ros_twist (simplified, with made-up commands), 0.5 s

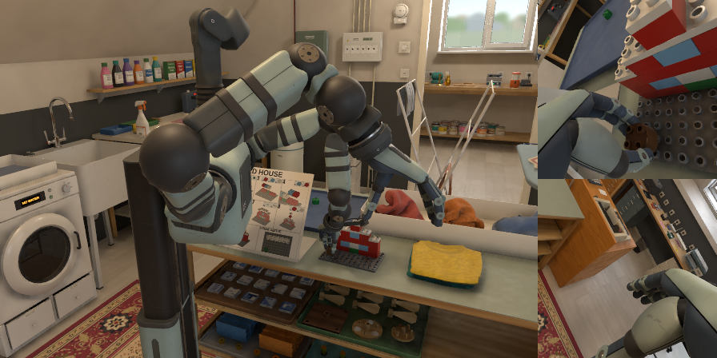R 435 -357 441, 0 0 -100, 100 0 0, 81, tips 13 -10 103, 18 89 104, 3 90 105, -11 90 102. L 349 293 41, 0 -1 -100, 36 -93 1, 25, tips 13 -20 104, 21 -57 105, 6 -57 105, -9 -36 47. Base. Camera 311 -975 701, -12 94 -31, 99 12 -2

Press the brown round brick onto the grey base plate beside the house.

right_twist: {linear: {x: 0.000, y: 0.000, z: 0.000}, angular: {x: 0.00, y: 0.00, z: 0.00}}
right_gripper: {position: 0.081}
right_thumb: {thumb_x: 0.000, thumb_y: 0.000, thumb_z: 0.000}
right_index: {index_x: 0.000, index_y: 0.000, index_z: 0.000}
right_middle: {middle_x: 0.000, middle_y: 0.000, middle_z: 0.000}
right_ring: {ring_x: 0.000, ring_y: 0.000, ring_z: 0.000}
left_twist: {linear: {x: -0.009, y: -0.006, z: -0.024}, angular: {x: 0.00, y: 0.02, z: -0.09}}
left_gripper: {position: 0.010}
left_thumb: {thumb_x: 0.000, thumb_y: 0.000, thumb_z: 0.000}
left_index: {index_x: 0.000, index_y: 0.000, index_z: 0.000}
left_middle: {middle_x: 0.000, middle_y: 0.000, middle_z: 0.000}
left_ring: {ring_x: 0.000, ring_y: 0.000, ring_z: 0.000}
cmd_vel: {linear: {x: 0.000, y: 0.000}, angular: {z: 0.000}}
